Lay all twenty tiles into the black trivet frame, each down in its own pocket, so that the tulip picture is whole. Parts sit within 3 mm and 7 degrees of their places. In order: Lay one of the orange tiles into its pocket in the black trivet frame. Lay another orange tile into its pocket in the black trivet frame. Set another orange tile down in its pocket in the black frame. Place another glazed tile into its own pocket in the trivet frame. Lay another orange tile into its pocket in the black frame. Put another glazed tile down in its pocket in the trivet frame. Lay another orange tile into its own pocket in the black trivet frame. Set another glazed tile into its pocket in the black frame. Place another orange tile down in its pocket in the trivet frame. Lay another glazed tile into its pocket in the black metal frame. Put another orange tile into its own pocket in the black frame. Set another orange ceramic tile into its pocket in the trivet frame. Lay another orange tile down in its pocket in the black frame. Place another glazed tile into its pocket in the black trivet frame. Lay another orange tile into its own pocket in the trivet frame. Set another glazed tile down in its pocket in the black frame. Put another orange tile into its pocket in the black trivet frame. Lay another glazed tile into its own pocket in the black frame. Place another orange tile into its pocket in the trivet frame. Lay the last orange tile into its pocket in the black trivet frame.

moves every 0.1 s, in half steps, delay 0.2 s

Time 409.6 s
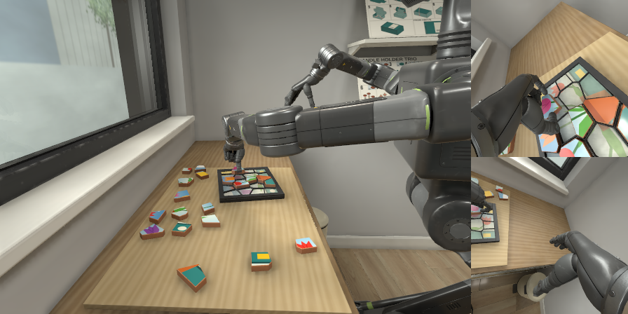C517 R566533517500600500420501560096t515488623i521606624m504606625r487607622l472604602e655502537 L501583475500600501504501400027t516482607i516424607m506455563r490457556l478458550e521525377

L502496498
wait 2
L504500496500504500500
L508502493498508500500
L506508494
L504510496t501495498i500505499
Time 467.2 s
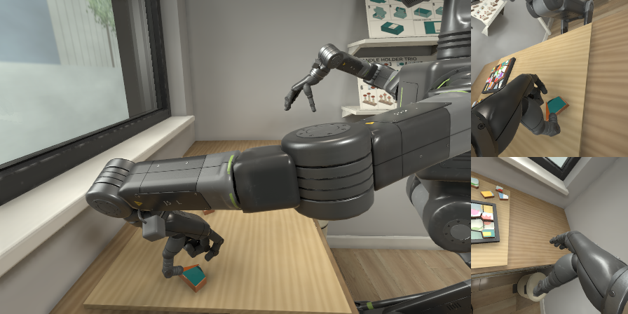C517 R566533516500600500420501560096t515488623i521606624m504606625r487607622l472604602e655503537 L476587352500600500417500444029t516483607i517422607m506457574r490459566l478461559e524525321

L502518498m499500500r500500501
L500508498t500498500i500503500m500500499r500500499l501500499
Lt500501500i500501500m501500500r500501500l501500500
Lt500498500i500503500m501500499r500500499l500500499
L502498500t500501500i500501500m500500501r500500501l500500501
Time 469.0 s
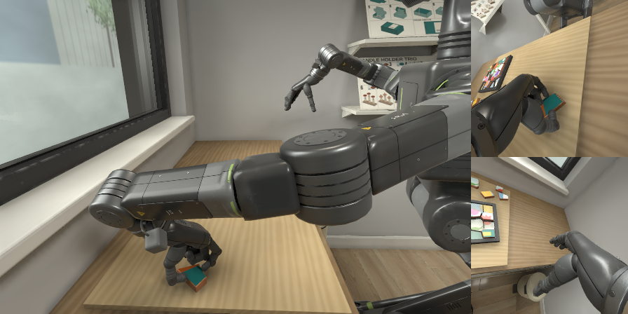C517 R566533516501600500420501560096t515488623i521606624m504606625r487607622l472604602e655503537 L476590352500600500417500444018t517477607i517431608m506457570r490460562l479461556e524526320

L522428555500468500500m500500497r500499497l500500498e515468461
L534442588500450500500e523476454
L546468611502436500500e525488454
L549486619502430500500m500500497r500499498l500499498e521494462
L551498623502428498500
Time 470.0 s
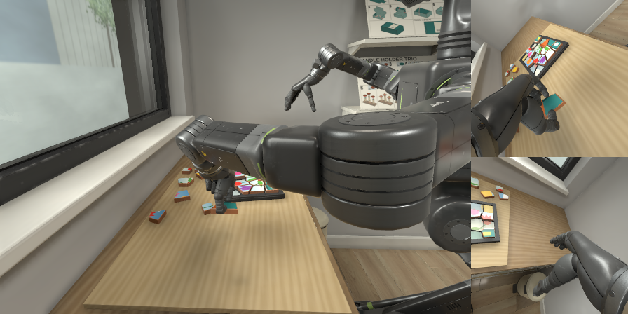C517 R566533516500600500420501560096t515488623i521606624m504606625r487607622l472604602e655503537 L494575396500600499489499401019t517477607i517431608m507456563r490458556l478459551e530519309

L539498597502444500500e470490554
L541500599502444500500e469524566
L542500603502442500500e468546583
L542498609502436502500
L545496617502430502500
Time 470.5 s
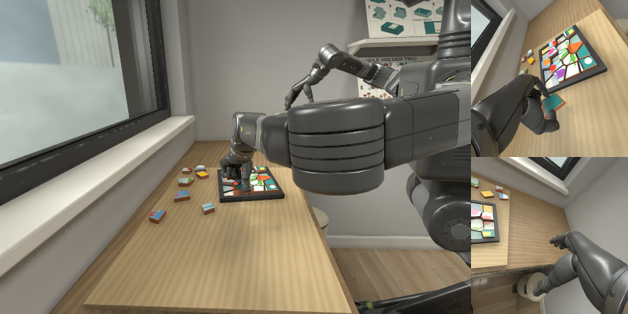C517 R566533516500600500420500560096t515488623i521606624m504606625r487607622l472604602e655502537 L504576421500600499539499408019t517477607i517431608m507456563r490458556l478459551e522520324

L547496621502428502500
L547498623502426500500
L549504623500426500500e514516692
L547512617500430500500e533502686
L542522603500440502500e546502663
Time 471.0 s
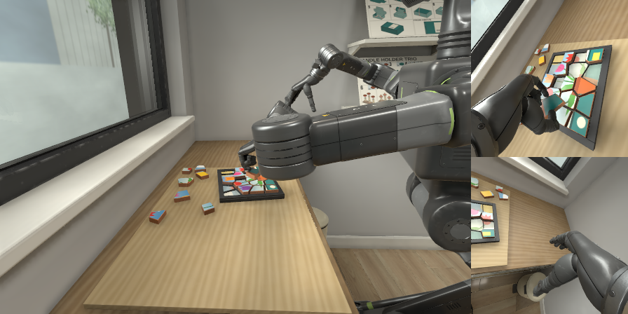C517 R566533517500600500420501560096t515488623i521606624m504606625r487607622l472604602e655502537 L516575452501600500585499447019t517477607i517431608m507456563r490458556l478459551e519527365

L534530584500450502500e553514631
L524530556500464502500e549520593
L517522535500476500500e536516560
L509514517502486500500e520508533
Le509504515
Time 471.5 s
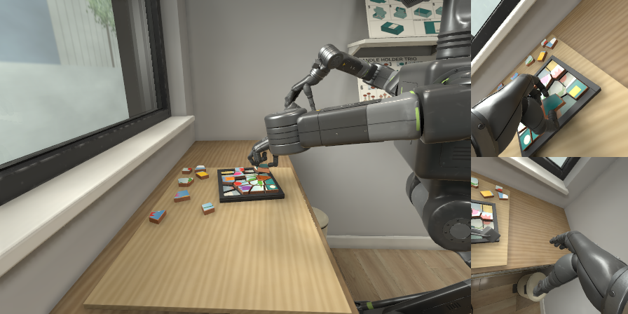C517 R566533517500600500420500560096t515488623i521606624m504606625r487607622l472604602e654502537 L524582474500600500599500488019t517477607i517431608m507456563r490458556l478459551e530530395

hold
hold
hold
hold
hold
L500498496
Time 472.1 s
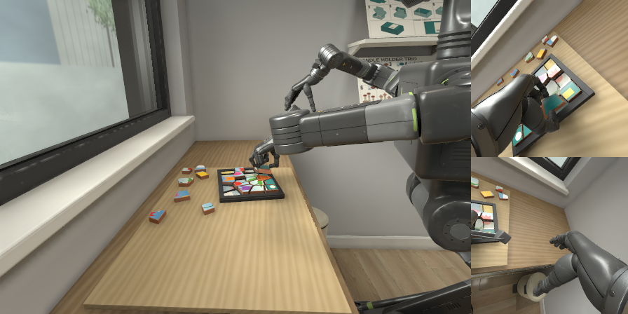C517 R566533517500600500420501560096t515488623i521606624m504606625r487607622l472604602e654502537 L525584476500600500600500493019t517477607i517431608m507456563r490458556l478459551e531530396

hold
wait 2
L500502498
L498510498498498500500
L498516498
L498518498
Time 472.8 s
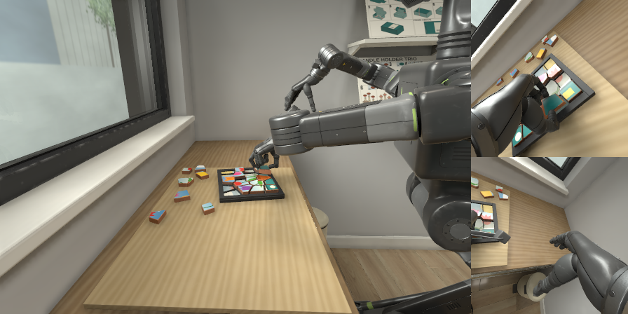C517 R566533517500600500420501560096t515488623i521606624m504606625r487607622l472604602e654502537 L525585476500600500600500493019t517477607i517431608m507456563r490458556l478459551e531531396

L500516498
L502510498
L502504498
hold
hold
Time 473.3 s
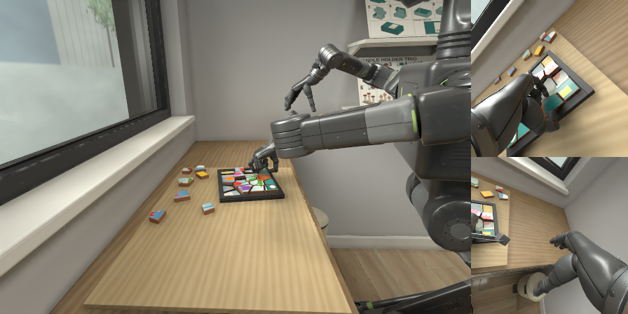C517 R566533517500600500420501560096t515488623i521606624m504606625r487607622l472604602e654502537 L525589476500600499600500493019t517477607i517431608m507456563r490458556l478459551e532533397

hold
R491498491 Lt500497499i500503499
R481498481 L500496498t499500500i500501500
R464498467 L500494498t500501500i500499500
R449498456 L500492498t500502500i500498500
R430498441502500502500e411454494 L502486496t500503500i500496500m500500501
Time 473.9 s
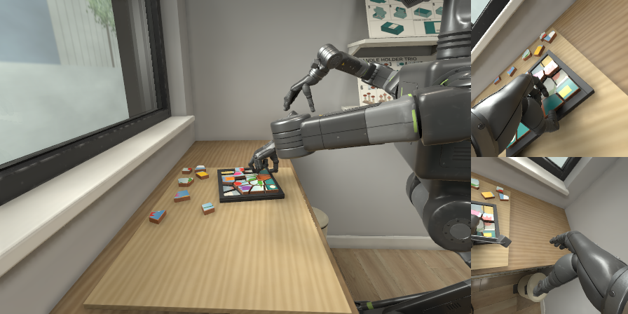C517 R564533515501600500420501560096t515488623i521606624m504606625r487607622l472604602e649500537 L525589476500600499600500493019t516477607i517431608m507456563r490458556l478459551e532533396

R417498432e395448486 L502476496t499505500i499493500m500501505r500502503l501502502
R412496426e388450476 L500452498m500502507r500502506l501502505
R412498426e390460470 L500430498i499497499m500501507r500501505l500501504
R425498435 L502418498502500500500m500500506r500500503l500500503
R440498446 L504420498m500499504r500500502l500500502e492446501
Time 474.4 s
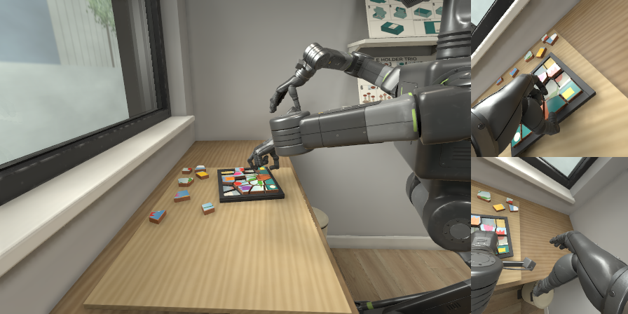C517 R544533499500600500420500560096t515488623i521606624m504606625r487607622l472604602e622488533 L524582476500600499600500493027t516482607i516423608m507457568r490460560l479461554e531529396

R455496461 L504436498m500499503r500500502e494444504
R470496472 L502452498r500500502l501500502e496454502
R485498485 L502476498r500500502
Lr500500502l501500502
Lr500500502
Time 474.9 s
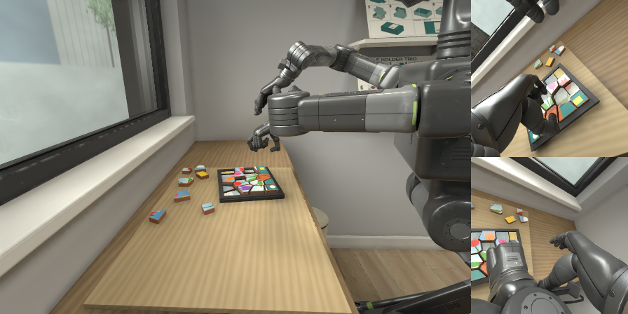C517 R531533489500600500420500560096t515488623i521606624m504606625r487607622l472604602e609484527 L525566476500600500600500493028t516483607i516423607m506456574r490460564l478461558e529518397

hold
hold
hold
R502496494
hold
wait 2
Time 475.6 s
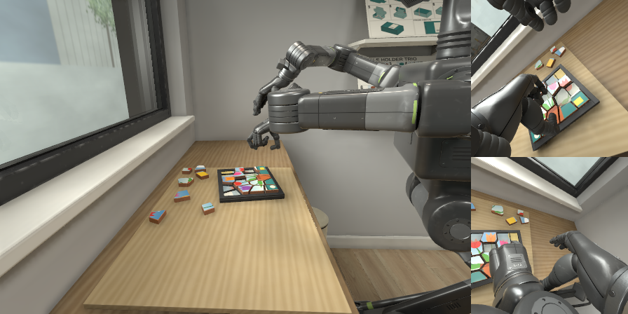C517 R530533488500600500420500560096t515488623i521606624m504606625r487607622l472604602e609484527 L525566476500600500600500493028t516483607i516423607m506456574r490460566l479461559e529518397

hold
B502494499
Rt501499500 B506484497
B511472495
B515461492
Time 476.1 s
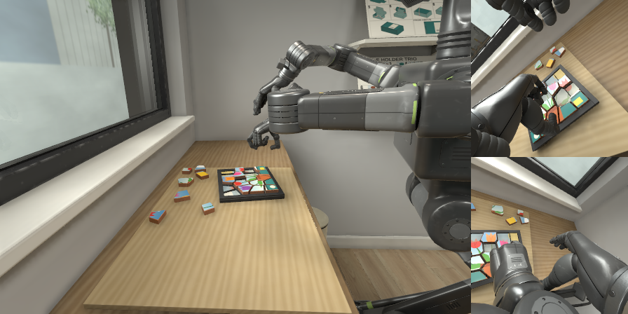C517 R531532490500600501420499560096t515489623i521606624m504606625r487607622l472604602e609484530 L525565477500600501600500493028t516483607i516423607m506456574r490460566l479461559e529518399

Rt501498500 B518451491
B520444489
B521441489
B522440488
B522441489
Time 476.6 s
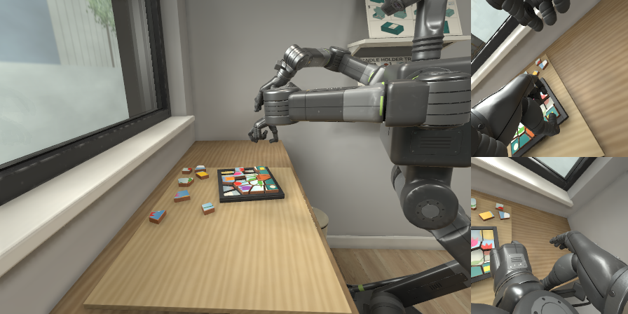C517 R535533521500600500422500563096t515487622i521606624m504606625r487607622l472604602e615484556 L528566508500600500599500490028t516483607i516423607m506456574r490460566l479461559e530518429

B520445489
B518449490
B515458492
Rt502501500 B512469494
B508480496
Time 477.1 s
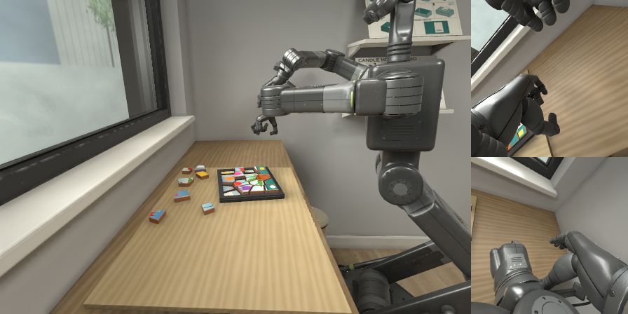C517 R540533554500600500425500566096t515487622i521606624m504606625r487607622l472604602e621484586 L534566541500600500599500486028t516483607i516423607m506456574r490460566l479461559e532518461

hold
hold
hold
Rt501500500
Rt500497499
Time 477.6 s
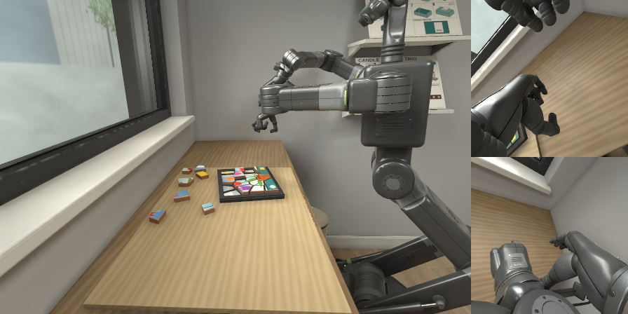C517 R541532558500600501425499566096t516488622i521606624m504606625r487607622l472604602e622484591 L534565546501600501599499485028t516483607i516423607m506456574r490460566l479461559e532518467

Rt500496498
hold
hold
hold
R501496496t501498500 E509499
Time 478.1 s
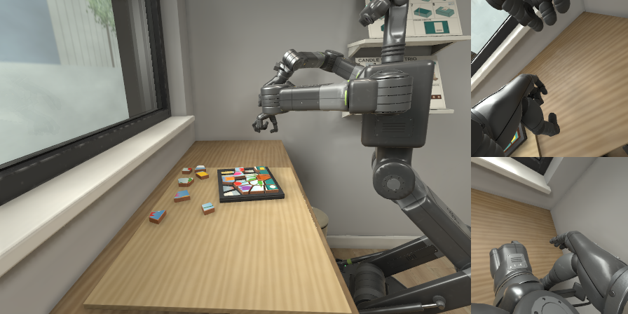C517 R541533559500600500425500566096t515485621i521606624m504606625r487607622l472604602e623484591 L535566547500600500599500485028t516483607i516423607m506456574r490460566l479461559e533518468

R502498500 E532497
L502498500 E561493
Rt500500499 E583490
Rt500500499 E584489
E562492
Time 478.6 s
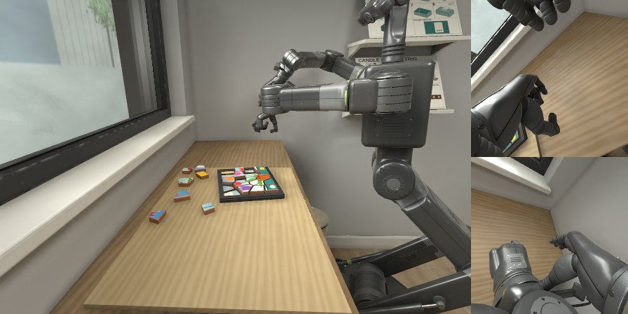C517 R541533559500600500425500566096t515484621i521606624m504606625r487607622l472604602e623484591 L535566547500600500599500485028t516483607i516423607m506456574r490460566l479461559e533518468

hold
hold
hold
hold
hold
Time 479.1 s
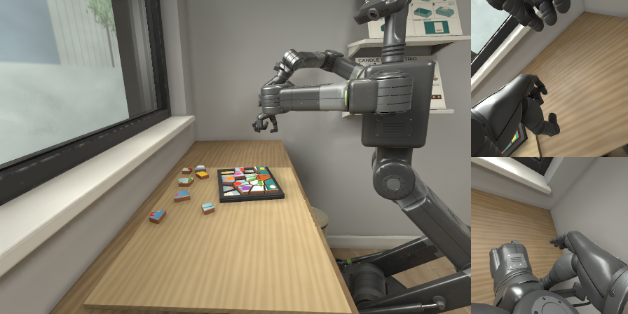C517 R541533559500600500425500566096t515484620i521606624m504606625r487607622l472604602e623484591 L535566547500600500599500485028t516483607i516423607m506456574r490460566l479461559e533518468

hold
L492500490500498500500t501498499i500501500
L481504479500494500500
Rt500502502 L464510464500488500500t500496499i500503499m500500499r500500499l500500499
Rt500503503 L448514452500484500500t500498500i500501500m499500500r500500501l500500501
L432520435500480500500i500502500m500500499r500500499l500500499
L419524423500476500500m500500501r500500501l500500501e466510438
